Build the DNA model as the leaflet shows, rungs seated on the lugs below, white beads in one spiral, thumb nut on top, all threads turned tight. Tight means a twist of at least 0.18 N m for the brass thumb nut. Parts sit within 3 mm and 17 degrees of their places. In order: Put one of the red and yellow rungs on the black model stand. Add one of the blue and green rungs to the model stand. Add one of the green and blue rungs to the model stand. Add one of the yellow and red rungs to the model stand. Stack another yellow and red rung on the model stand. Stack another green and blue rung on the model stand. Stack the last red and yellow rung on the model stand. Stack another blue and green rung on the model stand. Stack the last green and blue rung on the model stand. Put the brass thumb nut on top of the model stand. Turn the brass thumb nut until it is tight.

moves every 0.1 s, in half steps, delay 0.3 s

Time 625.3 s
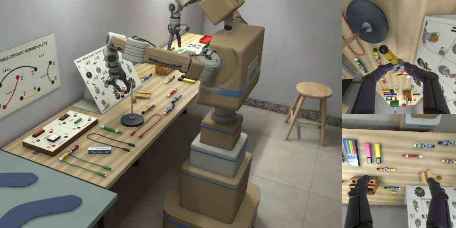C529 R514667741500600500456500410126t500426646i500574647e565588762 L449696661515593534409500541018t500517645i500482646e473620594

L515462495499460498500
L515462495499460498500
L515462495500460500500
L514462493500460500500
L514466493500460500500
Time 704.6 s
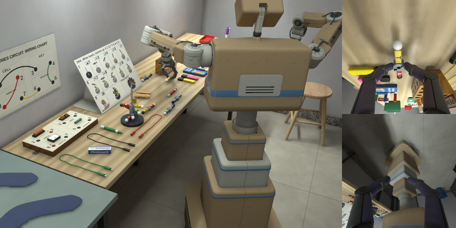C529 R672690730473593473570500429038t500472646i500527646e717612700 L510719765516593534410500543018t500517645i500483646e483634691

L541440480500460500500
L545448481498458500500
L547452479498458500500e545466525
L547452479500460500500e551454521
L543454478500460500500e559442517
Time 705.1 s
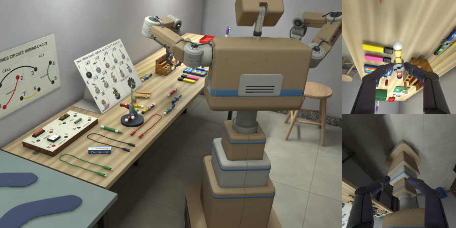C529 R672690730473593473570500429038t500472646i500527646e717612700 L518697761504592538401500510018t500517645i500483646e486622692

L545452479500458500500e569436516
L545452479498458500500e575438512
L545452479498458500500e580440509
L543452480500458500500e582442503
L543454480500460500500e584446497
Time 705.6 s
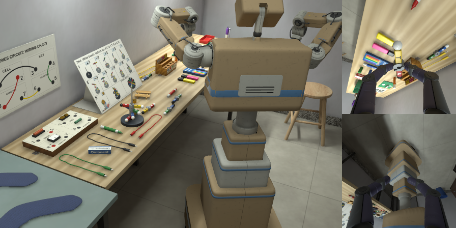C529 R672690730473593473570500429038t500472646i500527646e717612700 L528686757491592537403500477018t500517645i500483646e497610695

L543456478500460500500e587452493
L539456480500462500500e583460489
L531464484500470500500e569472490
L521474489500478500500e550484495
L510486493e528496500
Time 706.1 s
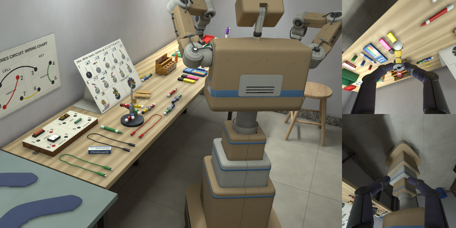C529 R673690730473593473570500429038t500472646i500527646e717612700 L540674752477592531419499441018t500517645i500483646e522593693

L502494496e512502503
hold
hold
hold
hold
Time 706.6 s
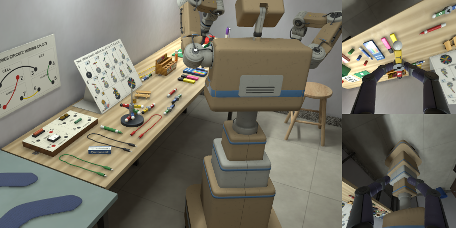C529 R673691730473593473570500429038t500472646i500527646e717612700 L545670750473592527427499431018t500517645i500483646e528591692

L496500496
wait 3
B500500501
B502499507
B504499515
B506499524
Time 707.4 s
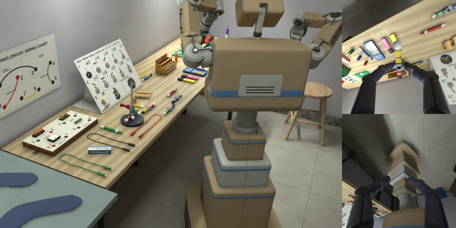C529 R673690730473593473570500429038t500472646i500527646e717612700 L544670750473592527427499431018t500517645i500483646e527591692

B507499532
B509498540
B512497548
L498498498 B513497554
B515497562
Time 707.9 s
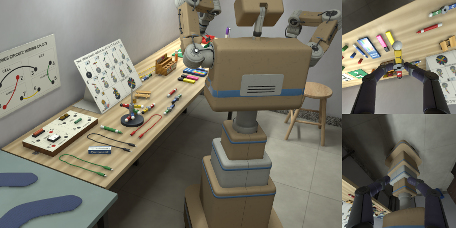C529 R665691737475593471575500434038t500472646i500527646e710612713 L536670748471592525433499426018t500517645i500483646e523591688

B516497567
B518497573
B519497578
B519497580
B520497584
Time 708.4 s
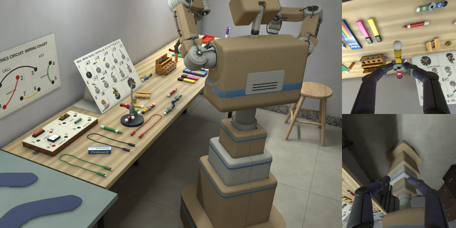C529 R643690756482593467588500452038t500472646i500527646e691612743 L515670738467592519450499414018t500517645i500483646e514591676

B521496587
B521496588
B521497588
B521497587
B521496586
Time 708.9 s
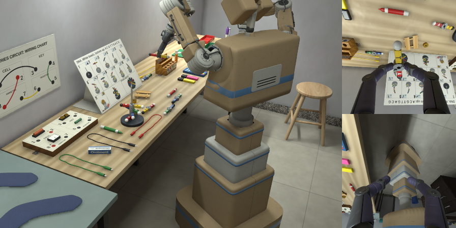C529 R611690771491593463597500476038t500472646i500527646e664612769 L491670721463592509474499403018t500517645i500483646e507591662

B520496585
B520497582
B519497579
B518497574
L502498496500498500500 B517497571
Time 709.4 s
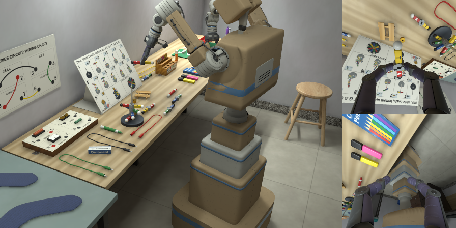C529 R565691778504592462599500510038t500472646i500527646e611612795 L469670690462592496508499400018t500517645i500483646e504591638

B515497563
B514497558
B512498551
B510498544
B508498535
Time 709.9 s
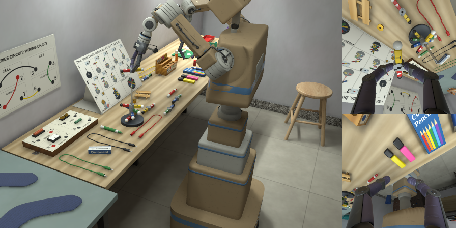C529 R531691772513593464594500535038t500472646i500527646e574612800 L460670664464592487533499406018t500517645i500483646e507591623

B507498527
B505499519
B502500510
hold
hold
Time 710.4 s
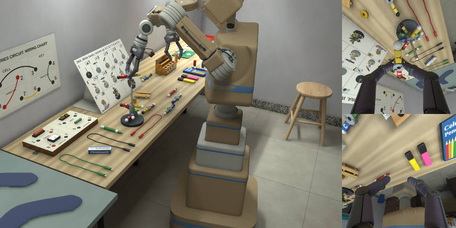C529 R515690767518593466589500546038t500472646i500527646e557612800 L459670650466592482545499411018t500517645i500483646e509591617

hold
hold
hold
hold
hold
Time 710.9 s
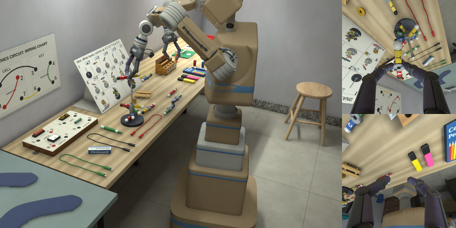C529 R513690766518593467588500548038t500472646i500527646e554612800 L459670648466592482547499412018t500517645i500483646e510591616

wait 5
L510500481e503494487
L518504463e509486469
L522506452502498502500e509486457
L522506454
L514508472
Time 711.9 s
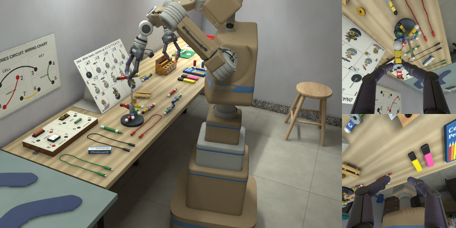C529 R513691766518593467588500548038t500472646i500527646e554612800 L459670646466592481547499411018t500517645i500483646e511589613

L508510488
L503514495
L502512498
L502506498
hold
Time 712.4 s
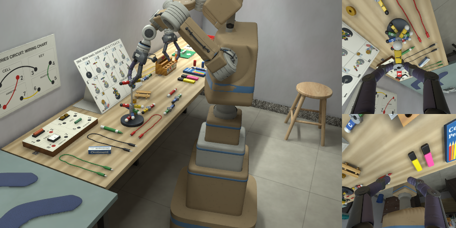C529 R513690765518593467588500548038t500472646i500527646e554612800 L463673639466592482547500412018t500517645i500483646e511589606

L503498497
hold
L502502498
L502518498
L502538498
L503558497
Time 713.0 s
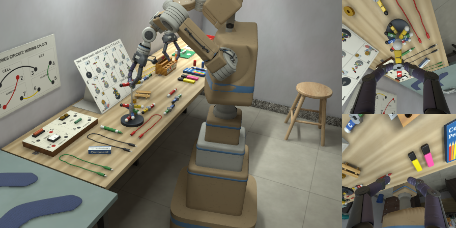C529 R513690766518593467588500548038t500472646i500527646e554612800 L463674639466592482547500412018t500517645i500483646e510589606

L502568498502500500500
L502568498
L503566497e474536514
L503554497
L502542498
